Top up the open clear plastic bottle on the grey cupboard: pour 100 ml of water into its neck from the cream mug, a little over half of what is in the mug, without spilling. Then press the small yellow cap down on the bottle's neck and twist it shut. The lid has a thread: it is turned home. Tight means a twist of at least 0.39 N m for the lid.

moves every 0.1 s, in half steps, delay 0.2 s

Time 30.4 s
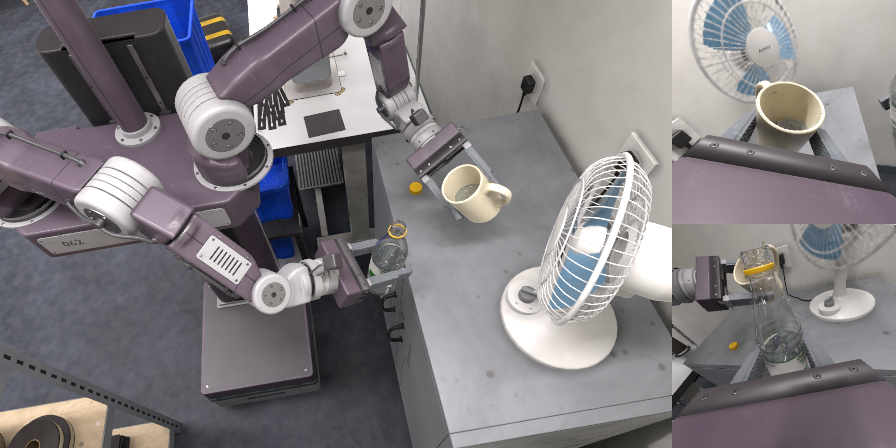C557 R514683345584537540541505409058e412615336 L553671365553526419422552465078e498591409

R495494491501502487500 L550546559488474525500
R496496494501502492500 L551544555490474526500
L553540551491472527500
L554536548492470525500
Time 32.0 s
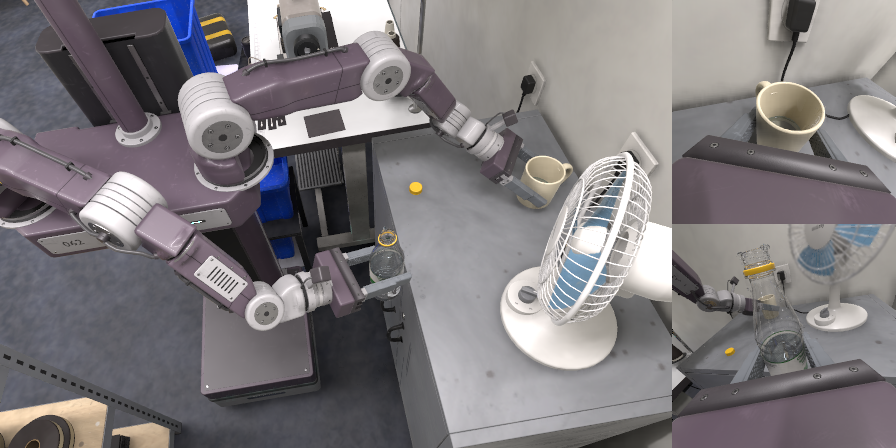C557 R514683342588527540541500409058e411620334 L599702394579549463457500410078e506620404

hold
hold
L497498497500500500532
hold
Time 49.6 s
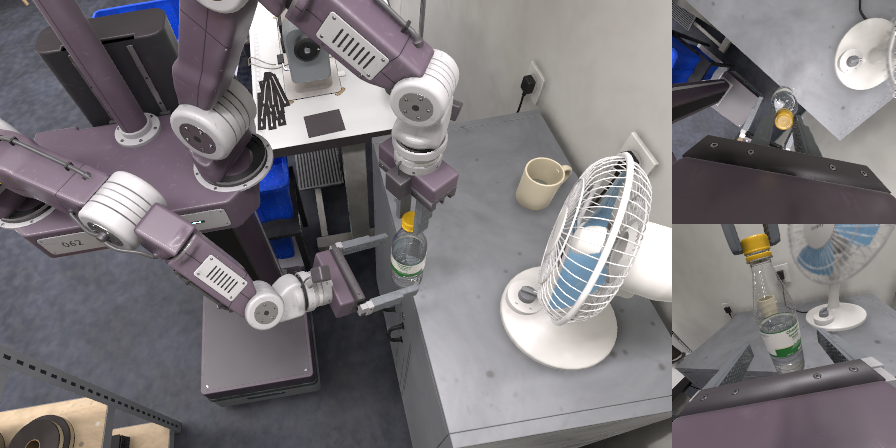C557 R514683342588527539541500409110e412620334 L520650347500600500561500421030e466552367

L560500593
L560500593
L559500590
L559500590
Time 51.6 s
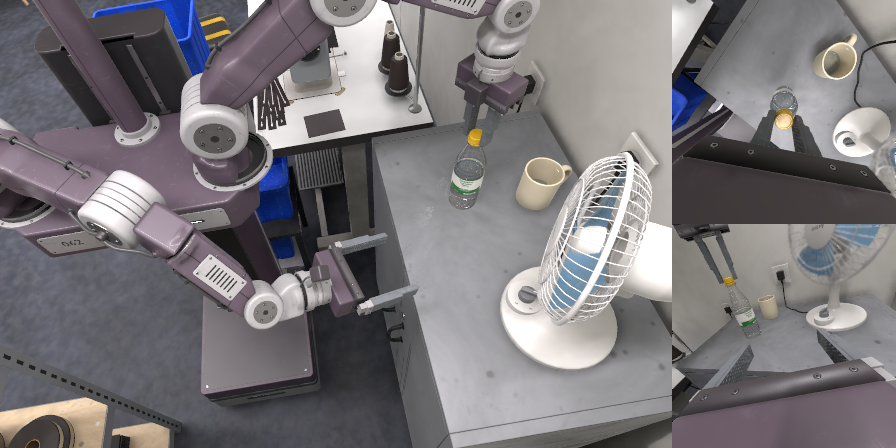C557 R514682342588527539541500409110e411620334 L554659397500600499562499422030e494572387

hold
hold
L496494500
L496484500
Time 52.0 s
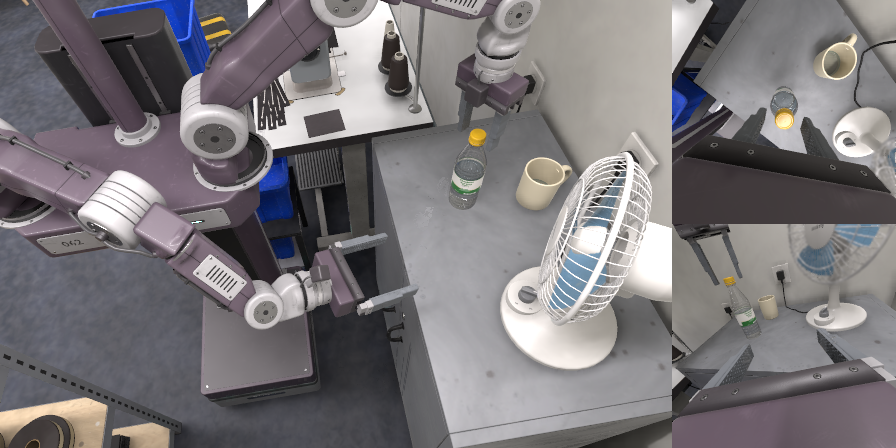C557 R514682342588527539541500409110e411620334 L554660397500600499562499422060e494572387

L496466499
L498446499
L486434497
L465434495
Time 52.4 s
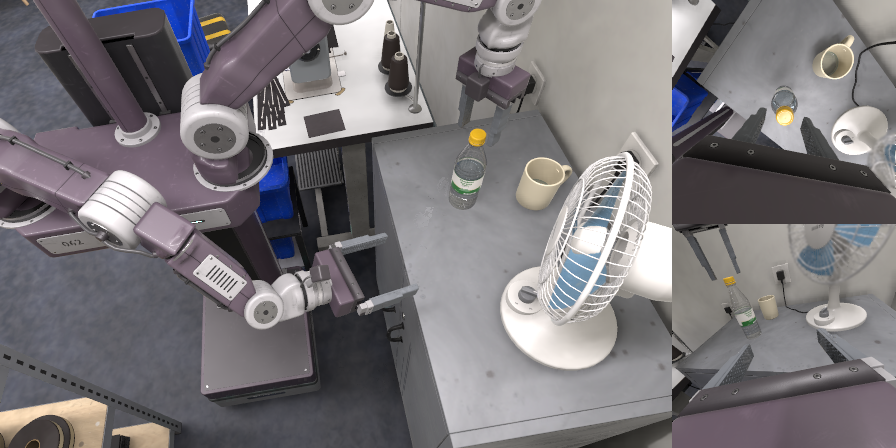C557 R514682342588527539541500409110e411620334 L554653397500600500562499422060e492570387

R496498500 L452438491
L446448489
L454462490
L470476494
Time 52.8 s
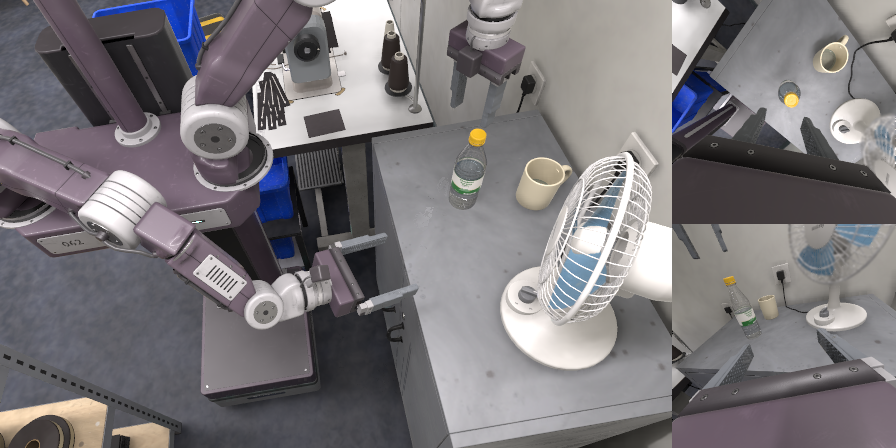C557 R513683342588527539541500409110e411619334 L547642396501600500562499422060e486563386

L484488498
hold
hold
hold
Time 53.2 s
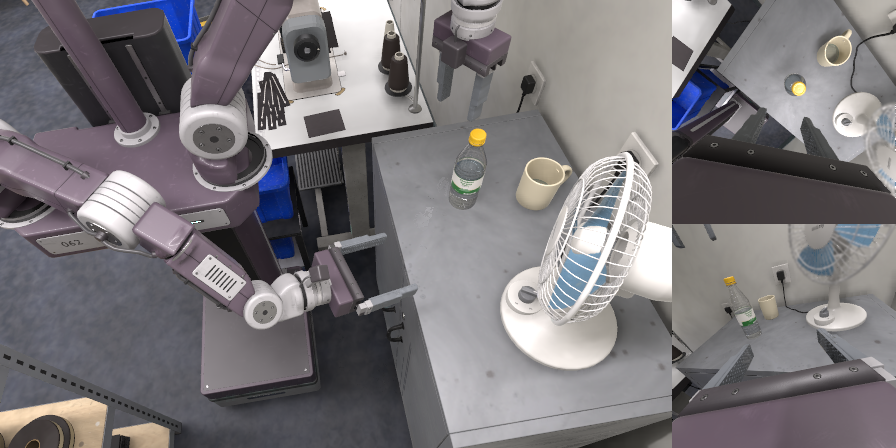C557 R514682342588527539541500409110e412620334 L542637395500600500562499422060e479558385

hold
hold
hold
L496498499
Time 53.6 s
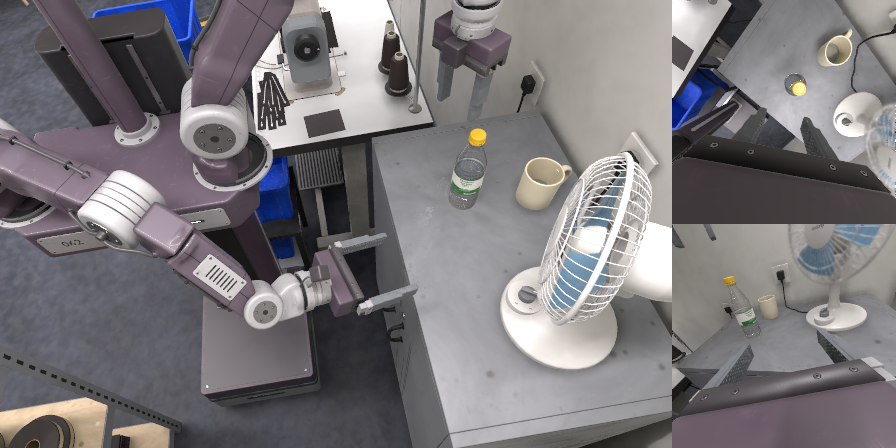C557 R513682342588527539541500409110e412619334 L542637395500600499562499422060e479558385

hold
hold
hold
hold
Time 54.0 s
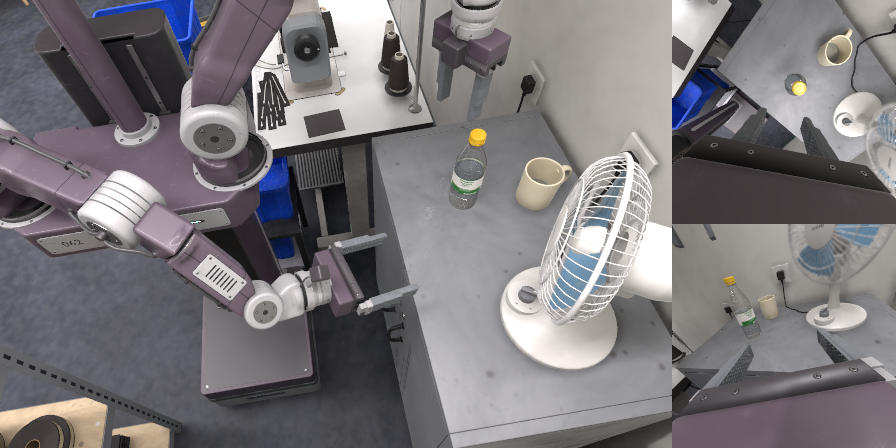C557 R513682342588527539541500409110e412619334 L542637395500600499562499422060e479558385

hold
hold
hold
hold
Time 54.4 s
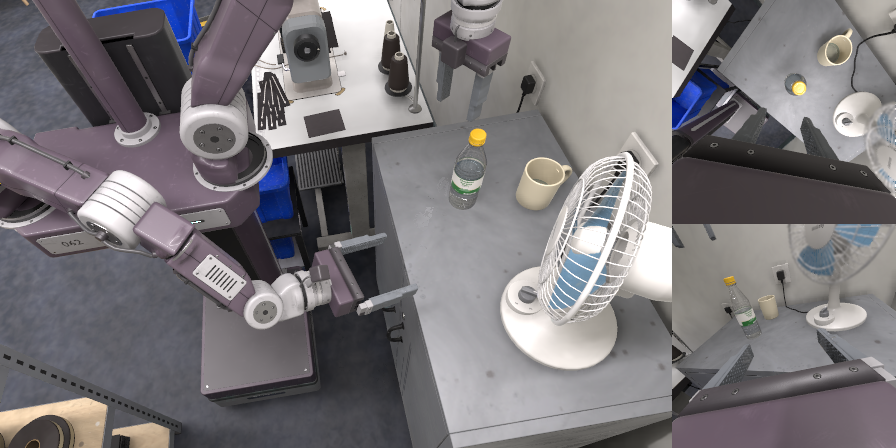C557 R513682342588527539541500409110e412619334 L542637395500600499562499422060e479558385

hold
hold
hold
hold
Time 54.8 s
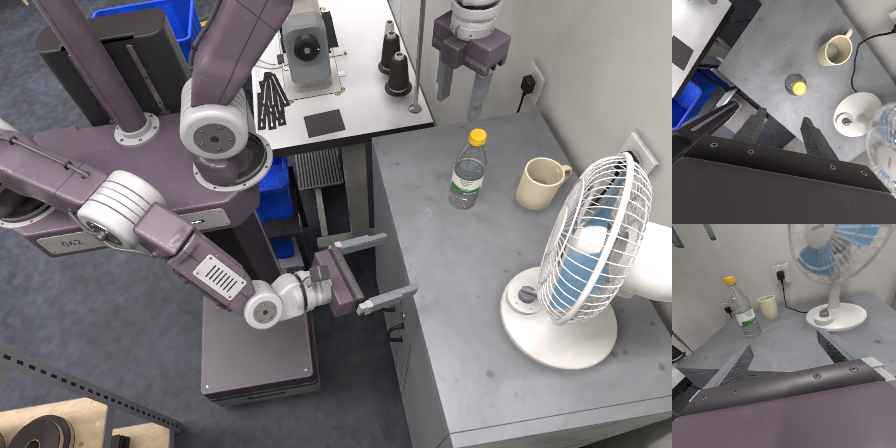C557 R513682342588527539541500409110e412619334 L542637395500600499562499422060e479558385

hold
hold
hold
hold
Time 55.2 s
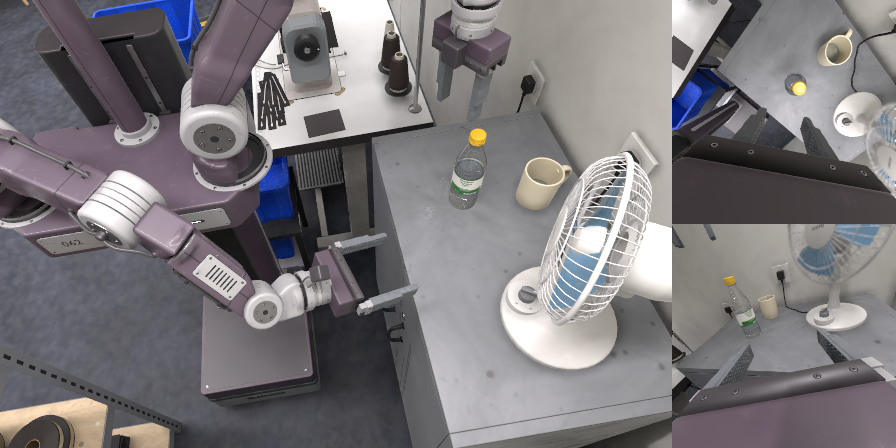C557 R513682342588527539541500409110e412619334 L542637395500600499562499422060e479558385

done
